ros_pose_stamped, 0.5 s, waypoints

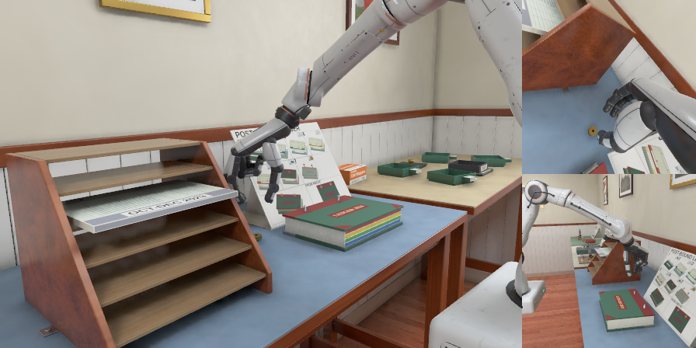R 699 44 119, 1 0 -100, 71 71 0, 46, tips 21 33 176, 34 100 178, 9 100 178, -14 57 94, -30 56 85. Base. Camera -50 674 351, 74 -65 -18, -66 -75 -2
pose: {position: {x: 0.6989, y: 0.0441, z: 0.1188}, orientation: {x: 0.383, y: 0.924, z: 0.001, w: 0.004}}
gripper: {position: 0.0457}
thumb: {thumb_x: 0.0213, thumb_y: 0.0330, thumb_z: 0.1762}
index: {index_x: 0.0336, index_y: 0.1000, index_z: 0.1780}
middle: {middle_x: 0.0086, middle_y: 0.1000, middle_z: 0.1776}
ring: {ring_x: -0.0140, ring_y: 0.0570, ring_z: 0.0938}
little: {little_x: -0.0301, little_y: 0.0556, little_z: 0.0846}
base: {forward: 0.0000, left: 0.0000, turn_left: 0.000}

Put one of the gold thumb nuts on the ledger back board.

pose: {position: {x: 0.7018, y: 0.0388, z: 0.0511}, orientation: {x: 0.386, y: 0.922, z: -0.002, w: 0.004}}
gripper: {position: 0.0253}
thumb: {thumb_x: 0.0219, thumb_y: 0.0434, thumb_z: 0.1749}
index: {index_x: 0.0331, index_y: 0.0944, index_z: 0.1771}
middle: {middle_x: 0.0086, middle_y: 0.0948, middle_z: 0.1768}
ring: {ring_x: -0.0141, ring_y: 0.0575, ring_z: 0.0915}
little: {little_x: -0.0302, little_y: 0.0560, little_z: 0.0823}
base: {forward: 0.0001, left: 0.0000, turn_left: 0.000}
